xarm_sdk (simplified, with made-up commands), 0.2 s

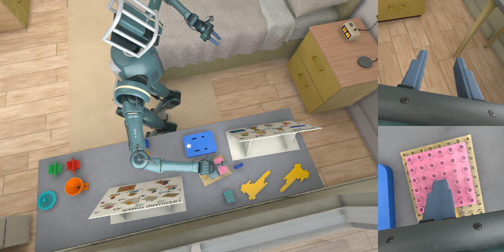R 510 -477 61, 35 20 -91, 51 -86 1, 0. L 462 319 179, 80 -17 -57, -20 -98 1, 39. Base. Camera 403 -700 1256, -6 36 -93, 99 11 -2
right.set_servo_cartesian([510.2, -477.2, 61.1, 179.5, -24.1, 31.1])
right.set_gripper_position(0)
left.set_servo_cartesian([462.2, 319.2, 178.7, 179.2, -55.1, -11.1])
left.set_gripper_position(303)
base.move(0.0, 0.0, 0.0)

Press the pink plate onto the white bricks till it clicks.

right.set_servo_cartesian([510.5, -477.2, 56.0, 179.7, -23.9, 31.2])
right.set_gripper_position(1)
left.set_servo_cartesian([462.4, 319.3, 178.0, 179.2, -55.0, -11.1])
base.move(0.2, 0.1, 0.0)
